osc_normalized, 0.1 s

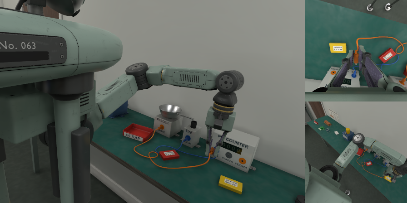R 476 -400 134, 0 1 -100, 5 100 1, 12. Base. Camera -141 -387 472, 89 33 -31, 38 -92 11

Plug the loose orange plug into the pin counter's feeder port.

[0.054, -0.148, -0.065, 0.013, -0.001, -0.100, 0.99, 0.000, 0.000, 0.000]
